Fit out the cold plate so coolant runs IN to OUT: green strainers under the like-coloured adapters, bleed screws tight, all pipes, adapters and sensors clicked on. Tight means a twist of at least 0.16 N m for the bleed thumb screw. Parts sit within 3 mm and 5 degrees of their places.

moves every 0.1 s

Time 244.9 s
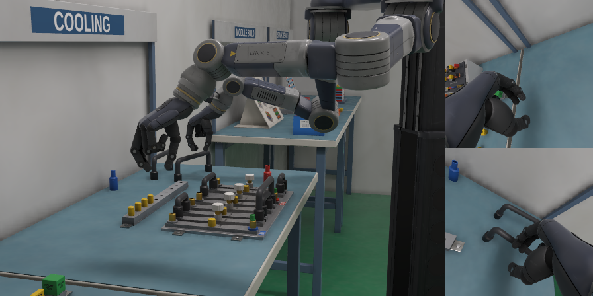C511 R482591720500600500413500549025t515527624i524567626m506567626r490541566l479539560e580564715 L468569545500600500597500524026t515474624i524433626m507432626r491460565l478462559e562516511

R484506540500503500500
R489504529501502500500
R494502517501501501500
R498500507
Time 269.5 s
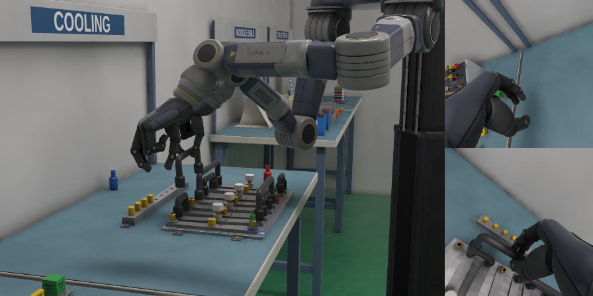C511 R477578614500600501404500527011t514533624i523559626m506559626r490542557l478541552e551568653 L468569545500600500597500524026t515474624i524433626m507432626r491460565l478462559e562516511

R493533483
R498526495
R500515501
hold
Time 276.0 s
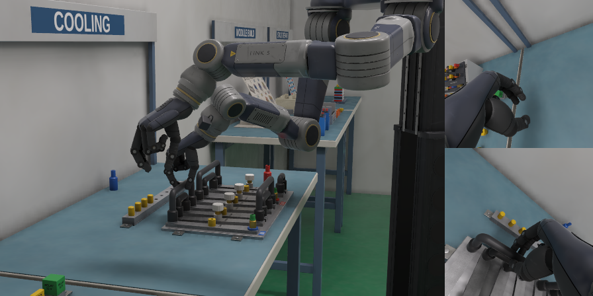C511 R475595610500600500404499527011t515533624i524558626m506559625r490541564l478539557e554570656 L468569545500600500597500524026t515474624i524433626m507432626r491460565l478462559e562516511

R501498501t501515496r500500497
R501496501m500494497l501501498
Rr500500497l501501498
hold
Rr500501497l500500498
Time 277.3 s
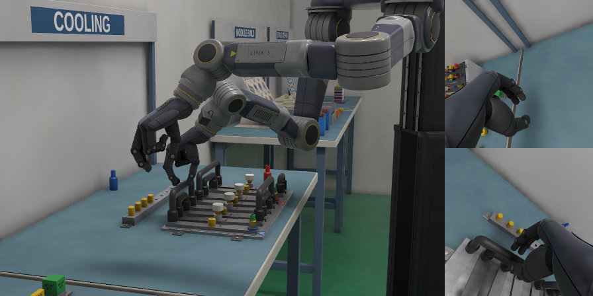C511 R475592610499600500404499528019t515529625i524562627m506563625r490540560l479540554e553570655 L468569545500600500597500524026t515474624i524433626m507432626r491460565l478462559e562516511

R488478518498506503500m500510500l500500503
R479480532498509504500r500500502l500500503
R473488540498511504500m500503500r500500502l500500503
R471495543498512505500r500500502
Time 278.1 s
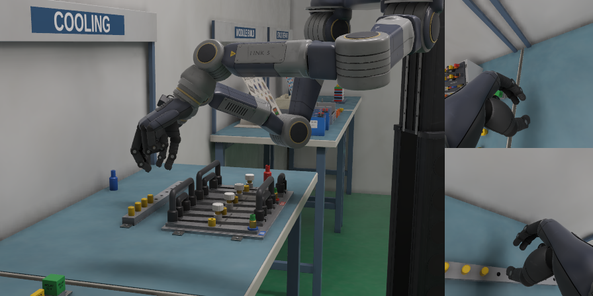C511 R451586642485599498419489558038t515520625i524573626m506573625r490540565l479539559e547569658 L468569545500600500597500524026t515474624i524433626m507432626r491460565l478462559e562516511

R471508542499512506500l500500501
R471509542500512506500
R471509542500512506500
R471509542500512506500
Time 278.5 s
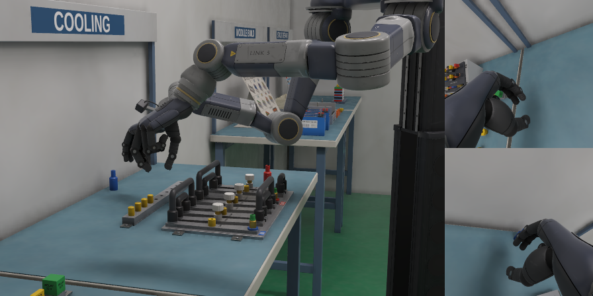C511 R439589659478597500430484570038t515520625i524573626m506573625r490540566l478539560e542567660 L468569545500600500597500524026t515474624i524433626m507432626r491460565l478462559e562516511

R471511542500512506500
R471512541500512506500
R471512540501512506500
R473511538501511505500
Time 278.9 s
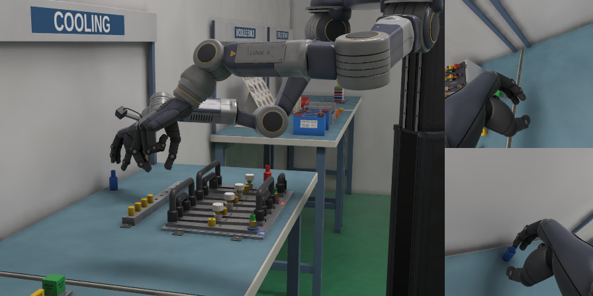C511 R423595679470595506448478582038t515520625i524573626m506573625r490540566l478539560e533562663 L468569545500600500597500524026t515474624i524433626m507432626r491460565l478462559e562516511

R479509530501509504500
R486507520501506503500
R494503510501503502500
hold
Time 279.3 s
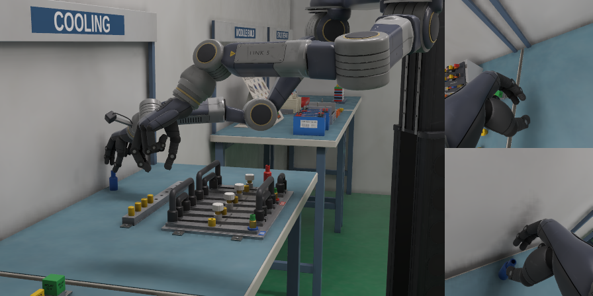C511 R418598687467594509455476586038t515520625i524573626m506573625r490540566l478539560e526558665 L468569545500600500597500524026t515474624i524433626m507432626r491460565l478462559e562516511

hold
hold
hold
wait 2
R501499499
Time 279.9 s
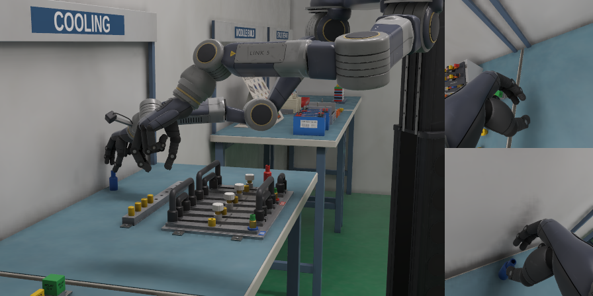C511 R418598687467594509455475586038t515520625i524573626m506573625r490540566l478539560e527558665 L468569545500600500597500524026t515474624i524433626m507432626r491460565l478462559e562516511

hold
hold
hold
R502507501499501500500
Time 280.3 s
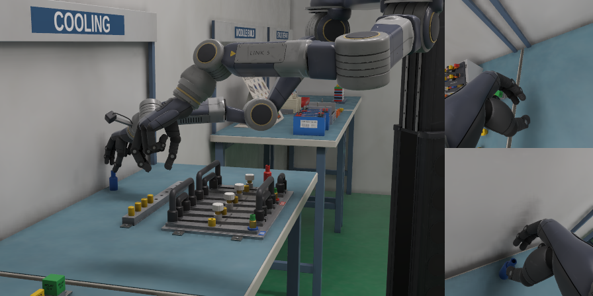C511 R418598686467594509455475586038t515520625i524573626m506573625r490540566l478539560e526558665 L468569545500600500597500524026t515474624i524433626m507432626r491460565l478462559e562516511

R503515501
R502518501
R501518500
R501517500
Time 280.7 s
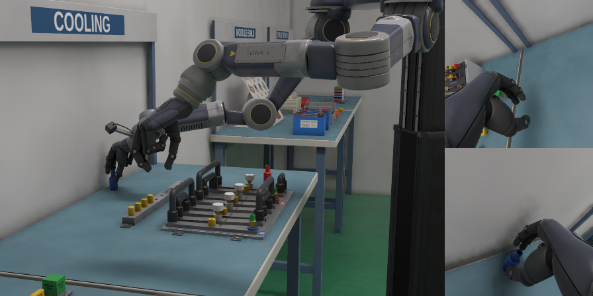C511 R418607686467594509456476586038t515520625i524573626m506573625r490540566l478539560e526558665 L468569545500600500597500524026t515474624i524433626m507432626r491460565l478462559e562516511

R501515500
R502508501
R502502501
hold
hold
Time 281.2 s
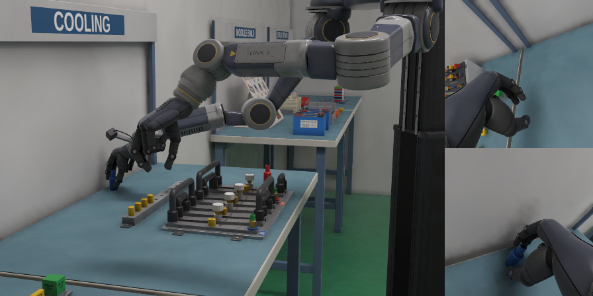C511 R418610686467594509455476586038t515520625i524573626m506573625r490540566l478539560e526557666 L468569545500600500597500524026t515474624i524433626m507432626r491460565l478462559e562516511

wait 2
Rt500507500i500495500m500495500
hold
Rt500507500i500494500m500495500
Rt500506500i500494500m500495500
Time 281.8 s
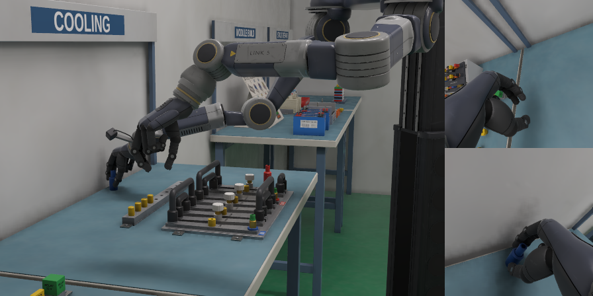C511 R418610686467594509455476586025t515527625i524567626m506568625r490540566l478539560e526557666 L468569545500600500597500524026t515474624i524433626m507432626r491460565l478462559e562516511

Rt500506500i500494500m500495500
Rt500506500i500494500m500495500
Rt500501499i500499499m500495499
Rt501507498i499497499m500498499l500500499
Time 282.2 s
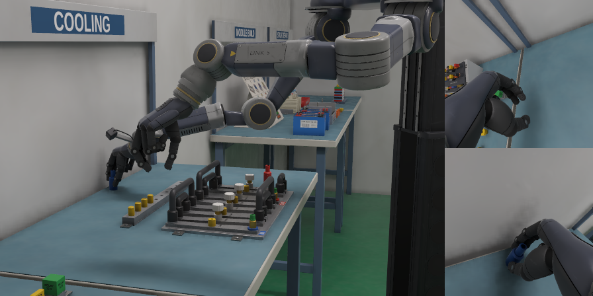C511 R418610686467594509455476586020t515529626i524564626m506564626r490540566l478539560e526557666 L468569545500600500597500524026t515474624i524433626m507432626r491460565l478462559e562516511

Rt501513496i499494498m500496498r500501498l501500498
Rt502519494i499491498m500494497r500500497l501500497
R502494499500499500500
R504484497500497500500m499493497r500500497l501500497
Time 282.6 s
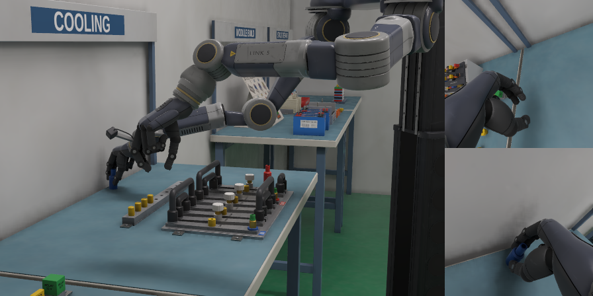C511 R418608686467594509454476586017t515531624i524563626m507564625r490540563l479539557e526558666 L468569545500600500597500524026t515474624i524433626m507432626r491460565l478462559e562516511

R511476490500494500500r500500497
R522472479500491500500i498491497l500500498
R530473471500489500500r500500497l500500498
R533476467500488500500
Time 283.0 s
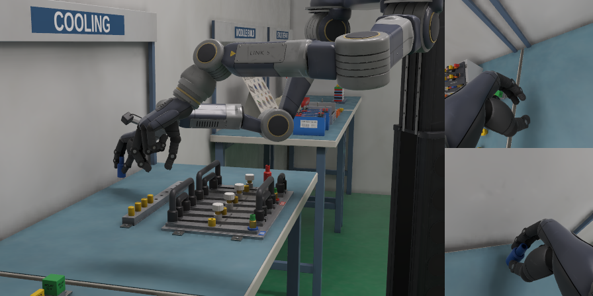C511 R428597676466594504443476579017t515531624i524563625m506564625r491540559l479539554e537565664 L468569545500600500597500524026t515474624i524433626m507432626r491460565l478462559e562516511

R534480465500488500500r500501497l500501498
R534483464500488500500
R534485464500487500500
R535487464499487500500r499501499l500501499
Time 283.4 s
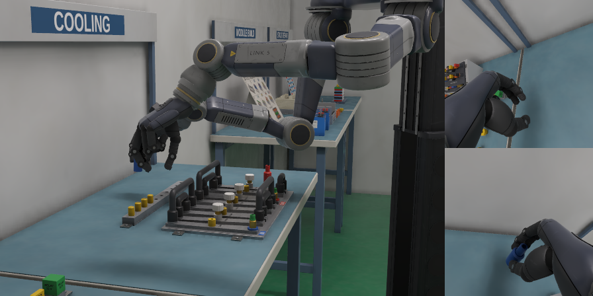C511 R441590662465594499431476568017t515531624i524563625m506564625r491541557l479540552e551571665 L468569545500600500597500524026t515474624i524433626m507432626r491460565l478462559e562516511

R535488463499488500500
R536489463500488500500
R536490463500488500500t501517495r500501499l500501499
R535491463500488500500
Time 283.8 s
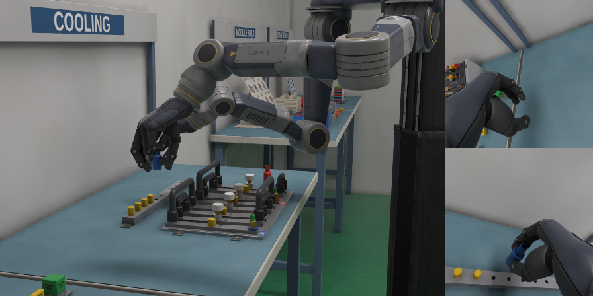C511 R459585643466594491418475552017t515531624i524563625m506564625r490542556l478542551e562574668 L468569545500600500597500524026t515474624i524433626m507432626r491460565l478462559e562516511

R535491462500488499500
R536492463500488499500
R536494463500487500500
R535495463499487500500
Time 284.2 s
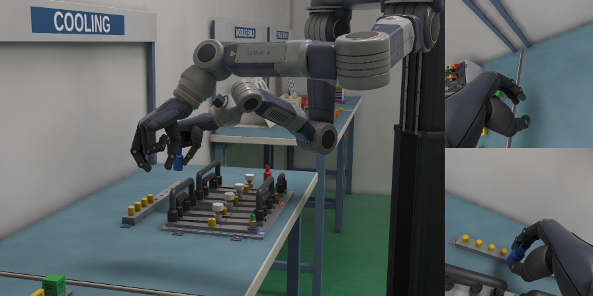C511 R474582626468594485410475536017t514531624i524563625m506564625r490542556l478542551e568575671 L468569545500600500597500524026t515474624i524433626m507432626r491460565l478462559e562516511

R535495463499488499500
R536496463500488499500
R536498463500488500500
R536499463500488500500
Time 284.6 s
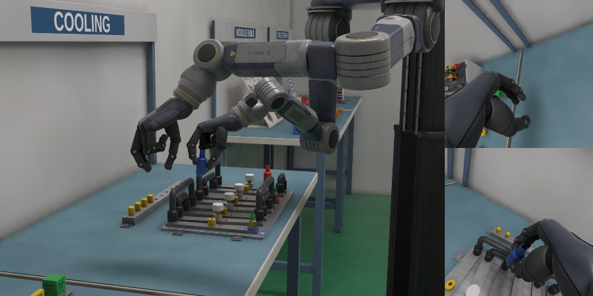C511 R490581609472594480405476519017t514531624i524563625m506564625r490542556l478542551e570575672 L468569545500600500597500524026t515474624i524433626m507432626r491460565l478462559e562516511

R536501463500488500500
R535503463500488500500
R535506463499488500500
R535509463499487500500
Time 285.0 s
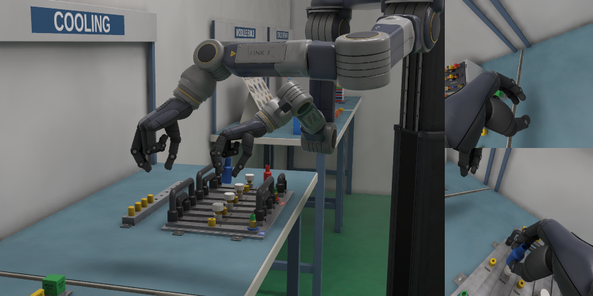C511 R505583592476594475403475501017t514531624i524563625m506564625r490542556l478542551e569575672 L468569545500600500597500524026t515474624i524433626m507432626r491460565l478462559e562516511

R533515466500487500500
R530522469500488499500
R523525477499490499500
R513523488499492500500
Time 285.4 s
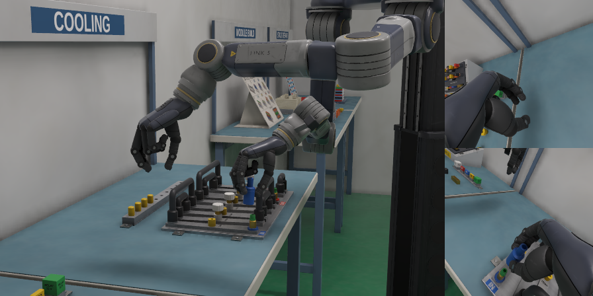C511 R517592579481594471404476485017t514531624i524563625m506564625r490542556l478542551e569575671 L468569545500600500597500524026t515474624i524433626m507432626r491460565l478462559e562516511

R506517496500495500500
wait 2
R500499501
hold
R501500501
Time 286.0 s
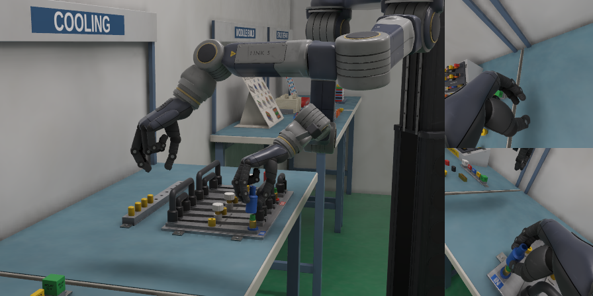C511 R517596579482594471405476482017t514531624i524563625m506564625r490542556l478542551e570575673 L468569545500600500597500524026t515474624i524433626m507432626r491460565l478462559e562516511

R502500502500499499500
R503501502501499497500t503517495m500494498r500501500
R502501502501499497500
R501502502
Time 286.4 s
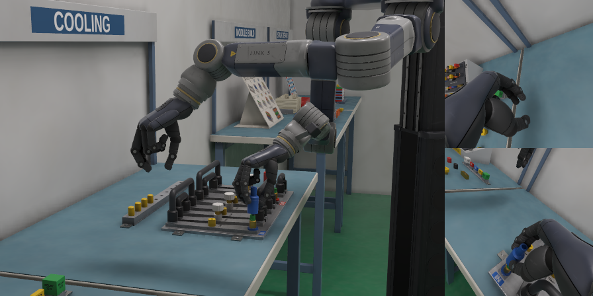C511 R518596579485595472404479481017t515531625i524563625m506564625r490543556l478542551e570575673 L468569545500600500597500524026t515474624i524433626m507432626r491460565l478462559e562516511

R501503502
R501505502
R501508501
R501510501
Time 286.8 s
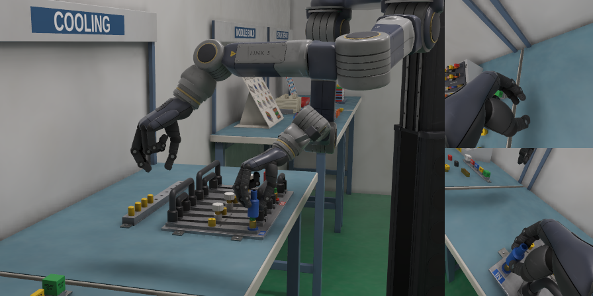C511 R518599579486595472404480480017t515531625i524563625m506564625r490543556l478542551e571575674 L468569545500600500597500524026t515474624i524433626m507432626r491460565l478462559e562516511

R501510501
R501507501
R501503501
hold
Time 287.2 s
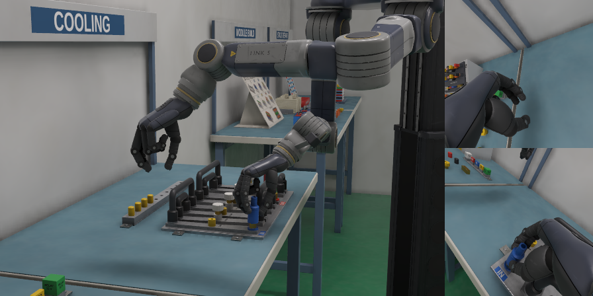C511 R518602579486595472404480480017t515531625i524563625m506564625r490543556l478542551e571575674 L468569545500600500597500524026t515474624i524433626m507432626r491460565l478462559e562516511

hold
R500500501
hold
Rt501509498i499495499m500497499
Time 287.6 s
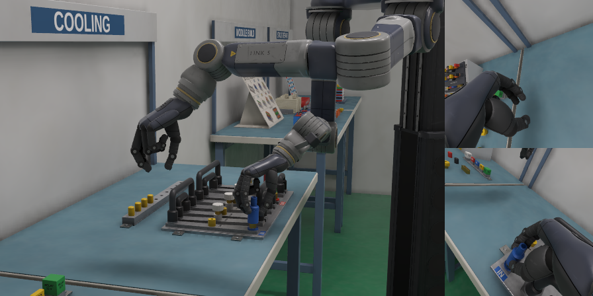C511 R518602579486595472404480480017t515531625i524563625m506564625r490543556l478542551e571575674 L468569545500600500597500524026t515474624i524433626m507432626r491460565l478462559e562516511

R500500501500499500500t500501500i500499500m500499500
Rt500499500i500501500m500502500
R501500501t500498500i500503500m500503500
R501499501501501499500t500497500i500504500m500504500
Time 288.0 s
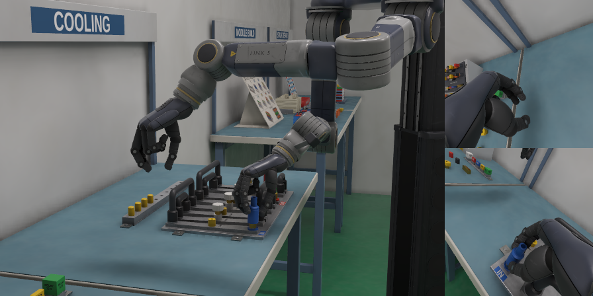C511 R518602579486595472404480480020t515529625i524564626m506565625r490543556l478542551e571575674 L468569545500600500597500524026t515474624i524433626m507432626r491460565l478462559e562516511

R500497501503500498500t500493499i500506499m500506500r500499502l500499501
R499494500507499497500t500495499m500504500r500500504l500500503
R499492499511499496500i500503500m500502500r500499503l500499503
R500491499513499494500r500498506l501498506
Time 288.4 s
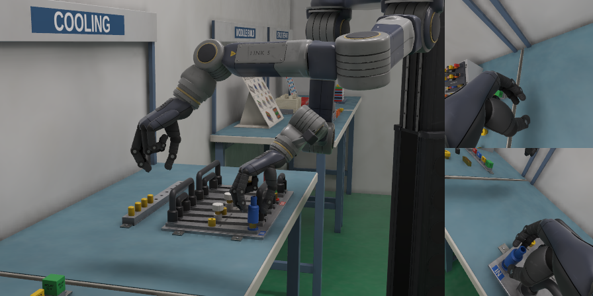C511 R518600579491598482403486478032t514523624i524571625m506571625r490542559l478541553e567575669 L468569545500600500597500524026t515474624i524433626m507432626r491460565l478462559e562516511

R500490499513499494500
R499491500511499495500r499500503l500500503
R500494501508499496500r500500502l500500502
R501496501505500497500r500500502
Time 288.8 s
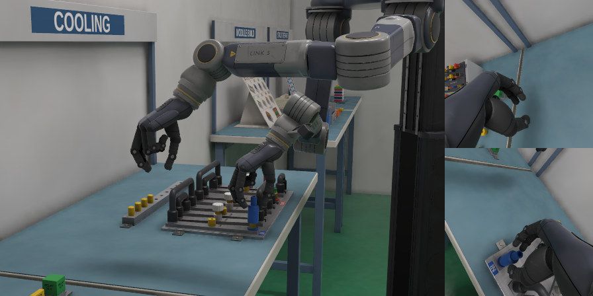C511 R518597579499600498403498475032t514523624i524571625m506571625r490541564l478540558e562573660 L468569545500600500597500524026t515474624i524433626m507432626r491460565l478462559e562516511

hold
R500499501500500500500
Rr500500501
hold
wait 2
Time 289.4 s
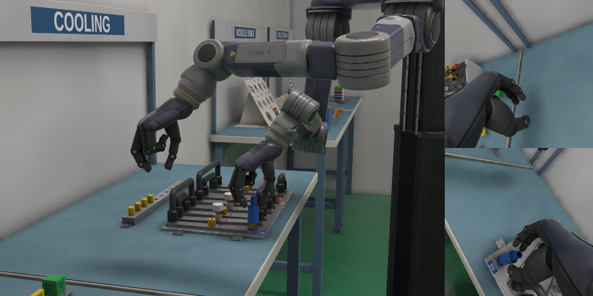C511 R518597579500600500403500475032t514523624i524571625m506571625r490541566l478540559e561573659 L468569545500600500597500524026t515474624i524433626m507432626r491460565l478462559e562516511

R500500502
hold
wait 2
R501499501t501504500i500495500m500496500
R501498501500499500500
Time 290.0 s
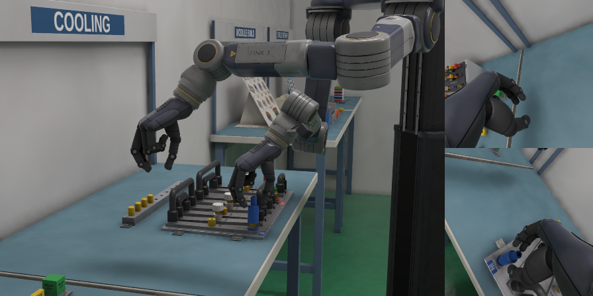C511 R518597580500600500403500475031t515524624i524570625m506570625r490541566l478540559e561573659 L468569545500600500597500524026t515474624i524433626m507432626r491460565l478462559e562516511

Ri500494500m500496500
R501499501500501500500t500503501i500494500m500496501
Ri500494500m500496501
Rt500503500i499494500m500495500
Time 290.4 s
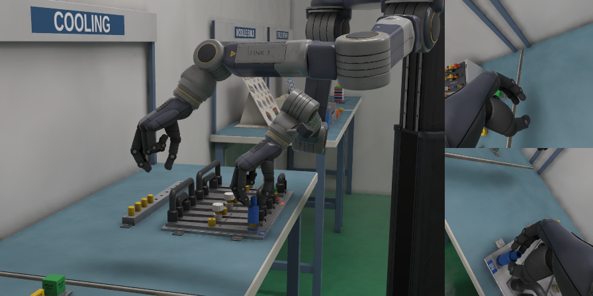C511 R518597579500600500403500475020t515528625i524562626m506564626r490541566l478540559e561573659 L468569545500600500597500524026t515474624i524433626m507432626r491460565l478462559e562516511

Rt500505500i499494500m500494500
Rt500506500i500494500m500494500
Ri500494500m500494500
R501501501t500501499i500498499m500498499
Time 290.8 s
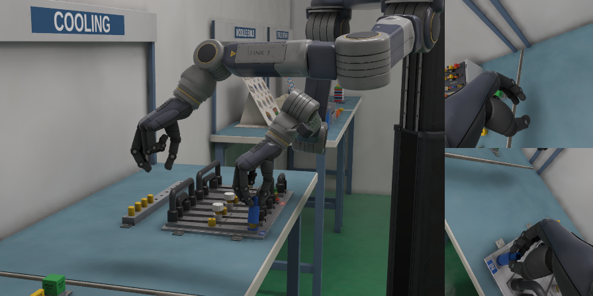C511 R518597579500600500403500475010t515532625i524556626m506558626r490541566l478540559e561573659 L468569545500600500597500524026t515474624i524433626m507432626r491460565l478462559e562516511

R501505502t500509497i499496498m500496497r500500499
R502510502t501517494i498494497m500493496r500500497l501500498
R503514502t502522492i498491496m500491495
R504517503r500500497l501500497
